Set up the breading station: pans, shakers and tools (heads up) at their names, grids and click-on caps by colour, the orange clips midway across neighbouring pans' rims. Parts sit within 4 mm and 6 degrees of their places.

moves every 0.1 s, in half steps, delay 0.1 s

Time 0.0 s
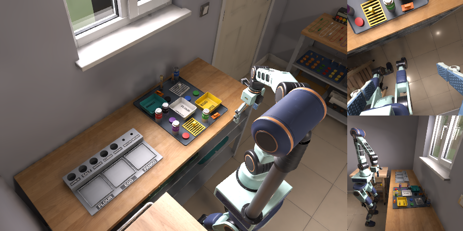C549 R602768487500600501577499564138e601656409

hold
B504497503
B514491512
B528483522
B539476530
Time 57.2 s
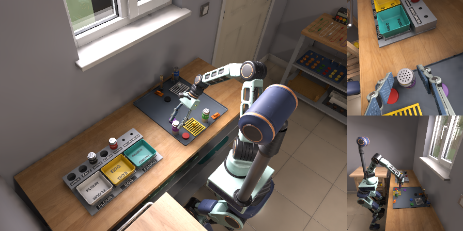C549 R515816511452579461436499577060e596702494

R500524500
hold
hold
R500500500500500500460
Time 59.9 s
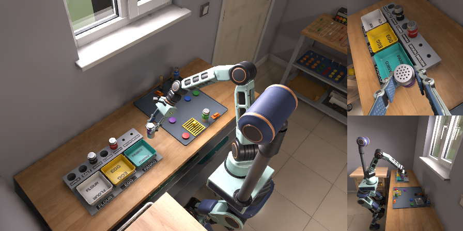C549 R477800486446579470451499587041e581692479

R409484443500518500500
R409484443501516502500
R409484446501516502500
R410484444501516502500
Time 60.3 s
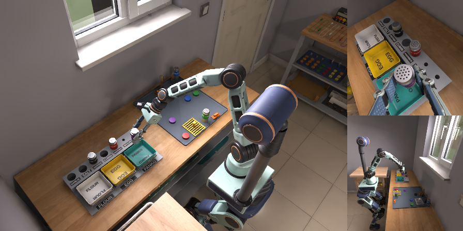C549 R457797474443579477462500593041e569692473

R408484441500518503500
R409486443498518501500
R409484446500516500500
R410484447501516502500
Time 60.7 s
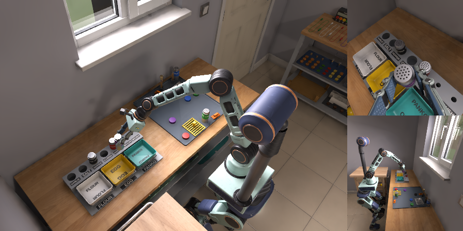C549 R437794461440579484474500597041e556693464

R410484444501518502500
R407484444501518502500
R407486444500516500500
R409490446500516500500
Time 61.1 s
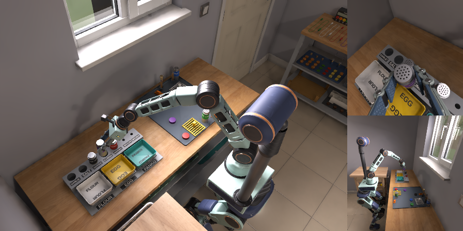C549 R419791450439579490484500599041e542697450

R409494445501518502500e435550424
R407500444500518503500e433562425
R410508444500516503500
R410524447501514502500
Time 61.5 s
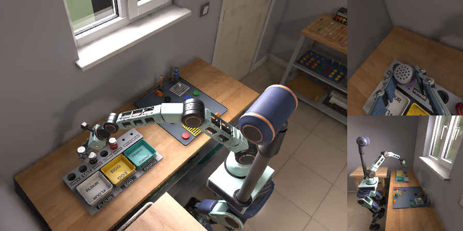C549 R397790436438579498498500600041e527708434

R417540452501512502500
R438556463
R460564476500502503500
R478554492
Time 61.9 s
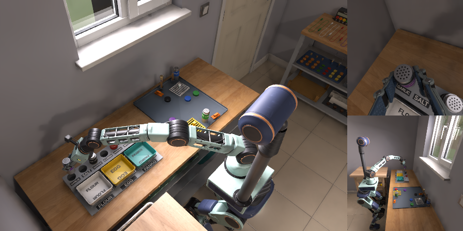C549 R383797426439579503504500600041e513729425

R492540499
R500520503
hold
hold
